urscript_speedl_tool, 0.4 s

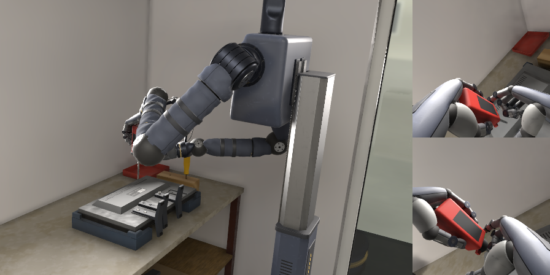R -206 516 1555, -67 21 -72, -73 0 68, 55, tips 15 -1 124, 15 96 125, 6 43 74, -10 40 66, -21 39 60. L -216 468 1561, -1 100 2, 73 2 -68, 36, tips 15 -22 124, 22 -73 126, 4 -73 126, -13 -69 121, -28 -69 109. Base. Camera 794, 2 27 96, 100 -7 0

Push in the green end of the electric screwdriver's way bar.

speedl(in_tool([0.001, -0.024, 0.000, 0.00, 0.00, 0.00]), a=5) # right
rq_move(111) # right
set_thumb([0.000, 0.000, 0.000]) # right
set_index([0.000, 0.000, 0.000]) # right
set_middle([0.000, 0.000, 0.000]) # right
set_ring([0.000, 0.000, 0.000]) # right
set_little([0.000, 0.000, 0.000]) # right
speedl(in_tool([0.000, 0.000, 0.000, 0.00, 0.00, 0.00]), a=5) # left
rq_move(199) # left
set_thumb([-0.004, 0.000, 0.000]) # left
set_index([-0.003, 0.001, 0.000]) # left
set_middle([0.002, 0.000, -0.002]) # left
set_ring([0.000, 0.000, 0.000]) # left
set_little([0.000, 0.000, 0.000]) # left
set_base([0.000, 0.000, 0.000])
